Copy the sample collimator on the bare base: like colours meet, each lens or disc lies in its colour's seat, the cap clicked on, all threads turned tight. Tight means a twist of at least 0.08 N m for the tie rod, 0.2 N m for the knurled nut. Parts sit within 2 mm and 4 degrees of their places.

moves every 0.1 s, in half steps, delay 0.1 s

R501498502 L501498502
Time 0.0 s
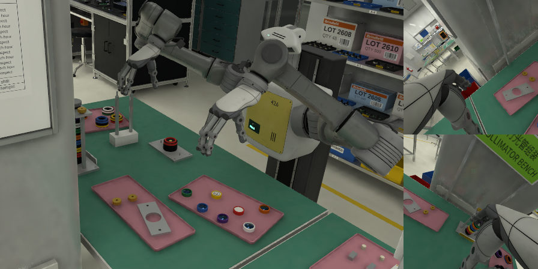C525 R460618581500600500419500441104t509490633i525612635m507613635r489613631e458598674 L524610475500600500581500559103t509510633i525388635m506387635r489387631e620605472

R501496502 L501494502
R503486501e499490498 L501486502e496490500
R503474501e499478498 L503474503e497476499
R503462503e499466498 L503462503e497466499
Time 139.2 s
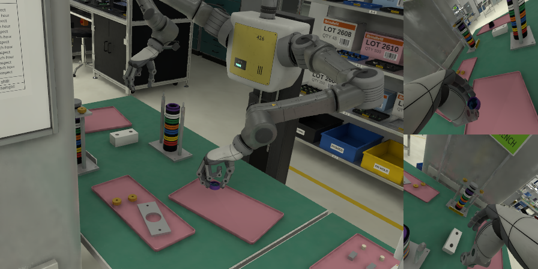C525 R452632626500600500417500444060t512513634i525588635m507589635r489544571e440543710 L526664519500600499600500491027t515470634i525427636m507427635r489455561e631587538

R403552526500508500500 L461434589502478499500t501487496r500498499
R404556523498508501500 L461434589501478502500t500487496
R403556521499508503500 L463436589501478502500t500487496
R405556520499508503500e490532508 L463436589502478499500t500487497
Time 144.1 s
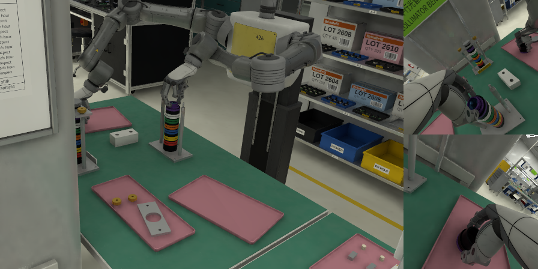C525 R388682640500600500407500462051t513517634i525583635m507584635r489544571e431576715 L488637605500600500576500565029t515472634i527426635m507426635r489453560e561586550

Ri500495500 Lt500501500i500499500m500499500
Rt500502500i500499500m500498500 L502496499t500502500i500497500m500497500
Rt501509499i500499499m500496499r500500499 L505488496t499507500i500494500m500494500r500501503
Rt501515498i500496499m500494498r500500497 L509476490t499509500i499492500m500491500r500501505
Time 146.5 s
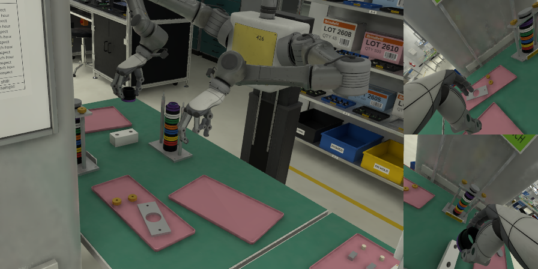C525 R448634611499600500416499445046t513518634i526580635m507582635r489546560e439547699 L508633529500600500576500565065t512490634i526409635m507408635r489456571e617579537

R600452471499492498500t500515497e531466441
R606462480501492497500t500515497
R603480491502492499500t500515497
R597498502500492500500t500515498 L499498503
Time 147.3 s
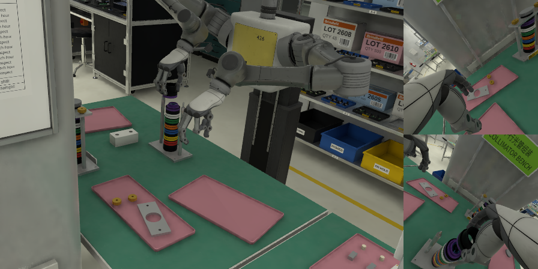C525 R486626605500600500423500437046t513518634i526580635m507582635r489546560e450538677 L508633529500600500576500565065t512490634i526409635m507408635r489456571e617579537

R506512504t500515497
R501504504499498498500t500515497
Rt500515497
Rt500515498
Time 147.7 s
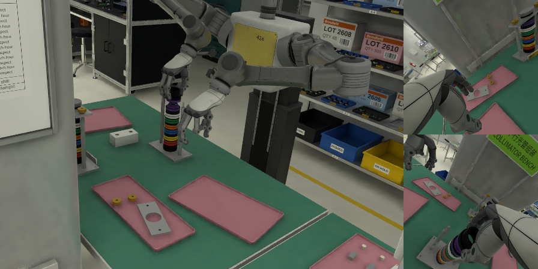C525 R488630605500600500424500435046t513519634i526580635m507582635r489546560e451540675 L508633529500600500576500565065t512490634i526409635m507408635r489456571e617579537

Rt500515498
Rt499515498
Rt499515498
Rt499515498
Rt499515497
Rt499515497
R500498504t499515497 L500498504
R498498505t499515498 L498496507
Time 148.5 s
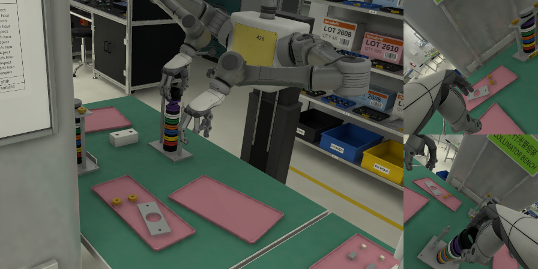C525 R488630605500600500424500435046t513518634i526580635m507582635r489546560e451540675 L508633529500600500576500565065t512490634i526409635m507408635r489456571e618579537

Rt499515498
Rt499515498 L498498505
Rt499515498 L499498503
R499498503t499515497
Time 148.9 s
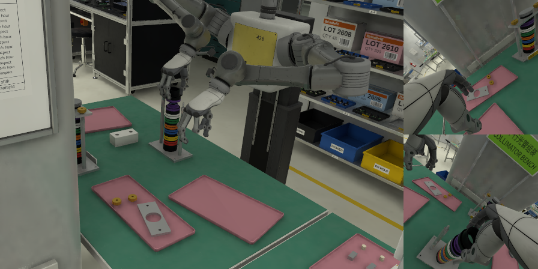C525 R488630605500600500424500435046t513518634i526580635m507582635r489546560e450540675 L508633529500600500576500565065t512490634i526409635m507408635r489456571e617579537

R499502503t499515497
R501512502t499515497
R501522502t499515498
R500524500t499515498
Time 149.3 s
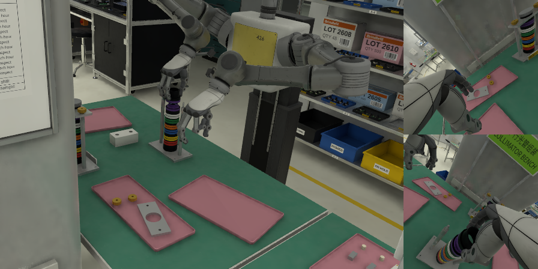C525 R488631605500600500424500435046t513518634i526580635m507582635r489546560e450541675 L508633529500600500576500565065t512490634i526409635m507408635r489456571e617579537

R500522500t499515498
R501516502t499515498
R500510504t499515497e502504493
Rt499515497
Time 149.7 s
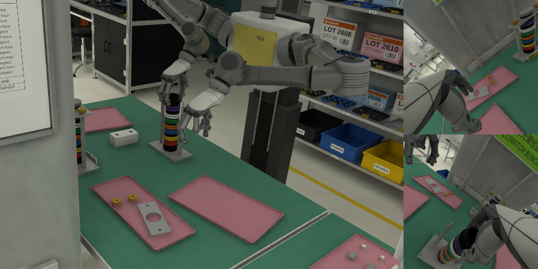C525 R488636605500600500424500435046t513518634i526580635m507582635r489546560e450544673 L508633529500600500576500565065t512490634i526409635m507408635r489456571e617579537

Rt499515498
Rt499515498m501492499
Rt499515498
Rt499515498
Rt499515497
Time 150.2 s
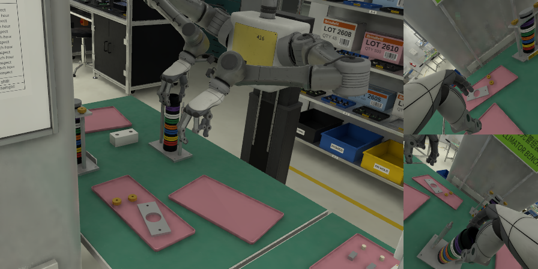C525 R487636605500600500424500435047t513518634i526580635m508582636r489546560e450543672 L508633529500600500576500565065t512490634i526409635m507408635r489456571e617579537

Rt499510499i499496500m500495499
Rt500502500i500499500m500499500
R501500504t500499500i500501500m500501500
hold
Rt500499500i500501500m500501500
Ri500501500m500501500
R499494503t499496500i500504500m500504500
R499480503t499494500i500508500m500507500r500498504
R499462503t499496500m499506500r500497507
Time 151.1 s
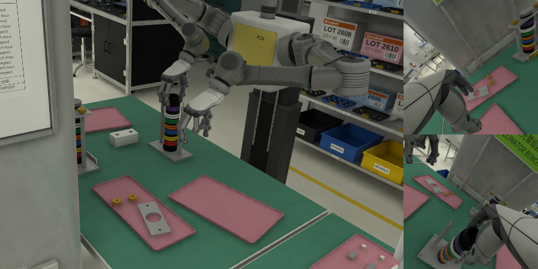C525 R487636605500600500424500435055t513514634i526584635m508586636r489546560e450543672 L508633529500600500576500565065t512490634i526409635m507408635r489456571e617579537

R498440505r500497507
R486430507r500499506
R452444514r500500504
R419468517r500501503
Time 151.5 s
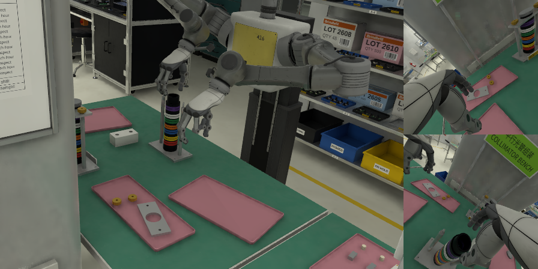C525 R485624605500600500424500435063t512511634i526590635m507591636r489543569e450537678 L508633529500600500576500565065t512490634i526409635m507408635r489456571e617579537

R400492523
R396506524r500500501
R398514523e474522567
R400514523
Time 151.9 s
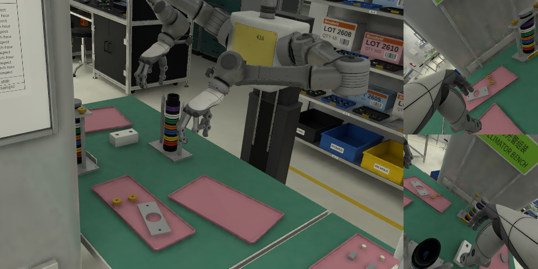C525 R465623609500600500424500434063t512511634i526590635m507591636r489543571e444539695 L508633529500600500576500565065t512490634i526409635m507408635r489456571e617579537

R400514524
R400514523
R398514523
R398512523
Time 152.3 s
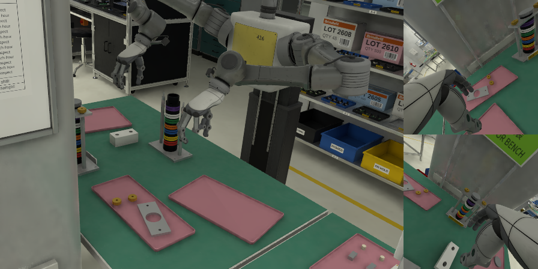C525 R443626614500600500425500434063t512511634i526590635m507591636r489543571e439544708 L508633529500600500576500565065t512490634i526409635m507408635r489456571e617579537

R400512523
R400514523
R400514523e493522522
R401512522
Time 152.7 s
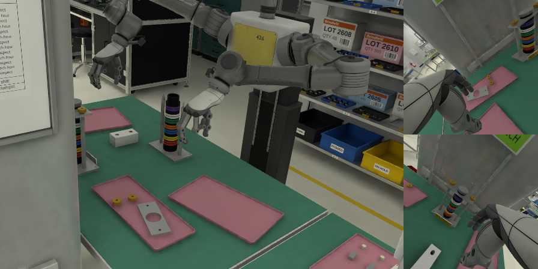C525 R422629618501600500425501434063t512511634i526590635m507591636r489543571e437550718 L508633529500600500576500565065t512490634i526409635m507408635r489456571e617579537

R407512520
R417510518
R429508516
R445506512
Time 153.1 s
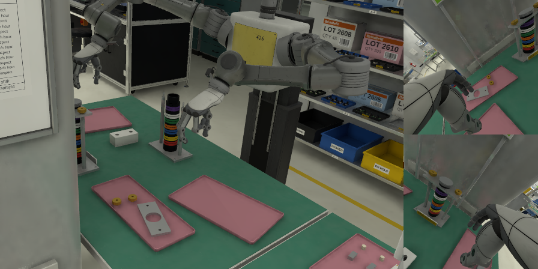C525 R403632622501600500424501434063t512511634i526590635m507591636r489543571e436554721 L508633529500600500576500565065t512490634i526409635m507408635r489456571e617579537

R463504510
R479500506
hold
R501498502
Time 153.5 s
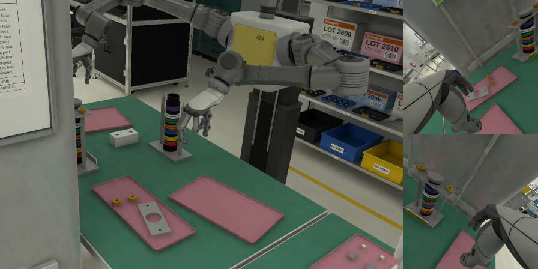C525 R395633624500600500424500435063t512511634i526590635m507591636r489543571e435557722 L508633529500600500576500565065t512490634i526409635m507408635r489456571e617579537

hold
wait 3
R504498499
R506498498
hold
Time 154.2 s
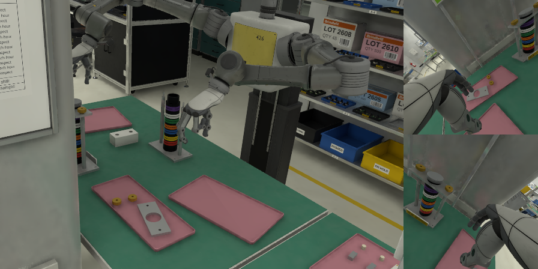C525 R395633624500600500424500435063t512511634i526590635m507591636r489543571e435557722 L508633529500600500576500565065t512490634i526409635m507408635r489456571e617579537

hold
hold
B500502498
B501510491
B502523479
